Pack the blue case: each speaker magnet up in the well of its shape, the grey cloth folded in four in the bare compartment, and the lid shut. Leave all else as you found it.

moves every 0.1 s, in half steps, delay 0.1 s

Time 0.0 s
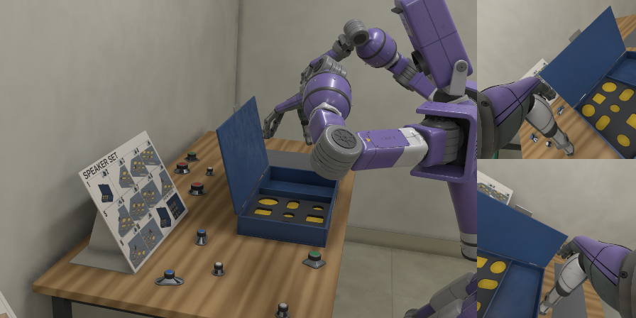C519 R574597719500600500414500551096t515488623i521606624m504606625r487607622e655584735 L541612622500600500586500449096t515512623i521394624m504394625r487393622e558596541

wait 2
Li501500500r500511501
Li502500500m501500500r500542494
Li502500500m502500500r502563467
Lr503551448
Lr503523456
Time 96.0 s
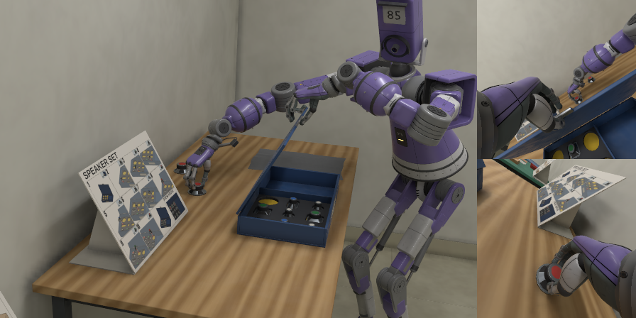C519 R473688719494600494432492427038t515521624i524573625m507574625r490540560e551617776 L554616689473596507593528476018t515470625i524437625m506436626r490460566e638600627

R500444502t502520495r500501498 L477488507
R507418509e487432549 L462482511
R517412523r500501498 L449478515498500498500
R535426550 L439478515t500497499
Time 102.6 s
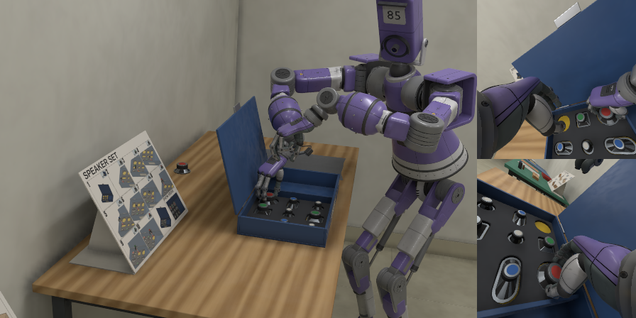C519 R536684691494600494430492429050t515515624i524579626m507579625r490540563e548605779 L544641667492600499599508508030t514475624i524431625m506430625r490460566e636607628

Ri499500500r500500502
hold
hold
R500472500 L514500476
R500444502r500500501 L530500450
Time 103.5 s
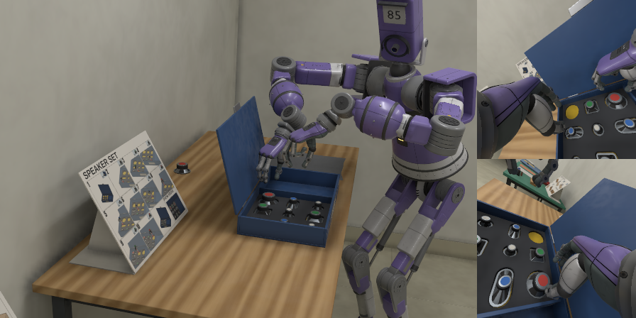C519 R536667693494600494430492429053t515513624i523581626m507581625r490540566e548595783 L554641651491600499599509508030t515475624i524431625m506430625r490460566e648606623

R514446587505504493500e516462583 L551498412500498500500e575490483
R516464597507506493500 L551498414e568488488
R519478604509506491500 L551504412
R519476606507506491500 L549498412
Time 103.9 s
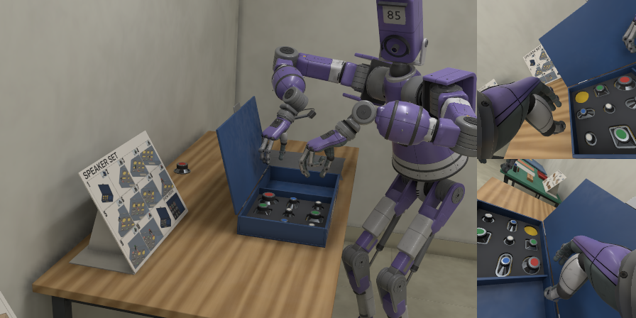C519 R539657710498600497428497431059t515510624i523584626m507584625r490540566e552587800 L563642634491600499599509509030t515475624i524431625m506430625r490460566e664605619

R519478606507506491500 L541500429
R517478608507508491500 L530500448500500500500
R515478603507506491500 L514500474
R517478604507506493500
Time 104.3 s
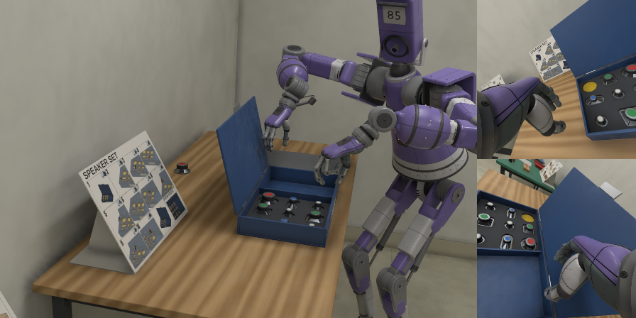C519 R544652735505600502424505435059t515510624i523584626m507584625r490540566e561588822 L572641618491600499599509509030t515475624i524431625m506430625r490460566e674604618

R517476606509506493500
R515478607509506491500 L500500502
R508480608509508491500
R499484607507508491500
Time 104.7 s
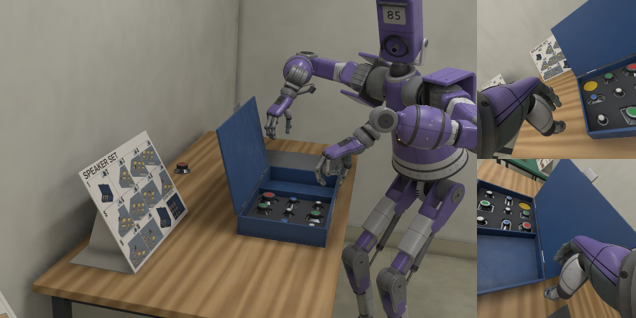C519 R547647754509599507422511438059t515510624i523584626m507584625r490540566e577595840 L572641618491600499599509509030t515475624i524431625m506430625r490460566e675604618

R472494597505510495500
R443506587504514501500
R422518563501514504500
R407526543499514508500
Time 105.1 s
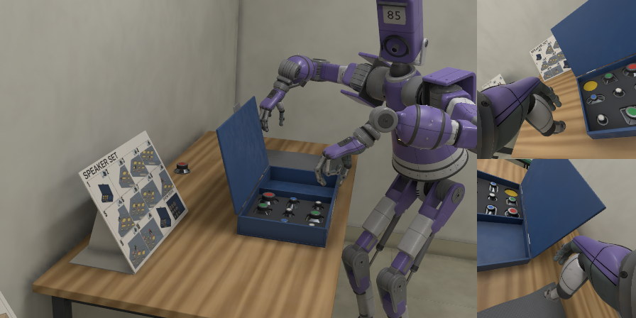C519 R540646777513599508417515446059t515510624i523584626m507584625r490540566e592603850 L572641618491600499599509509030t515475624i524431625m506430625r490460566e675604618

R399530528497514510500
R398532521497514510500
R398534520497512510500
R398534520497512510500
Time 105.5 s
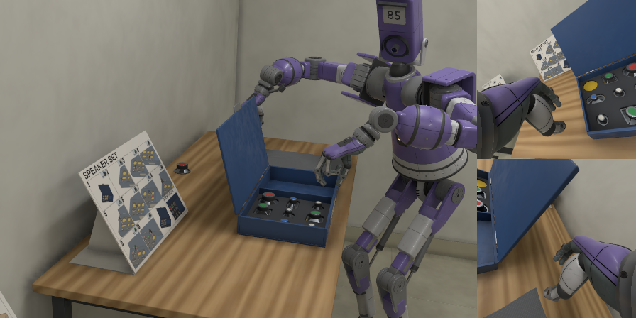C519 R522652782509599505412510453059t515510624i523584626m507584625r490540566e588601848 L572641618491600499599509509030t515475624i524431625m506430625r490460566e675604618

R396534521496514512500
R396532519496514512500
R396532517496512512500e447484460
R398532518497512510500e446482454
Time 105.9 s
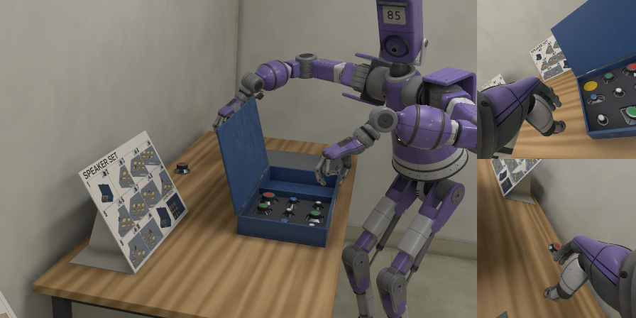C519 R497660787502600502407503463059t515510624i523584626m507584625r490540566e578598841 L572641618491600499599509509030t515475624i524431625m506430625r490460566e675604618

R395532515496514512500e440492441
R398532507496514512500e441504435
R400536490496514512500
R405536470497516510500
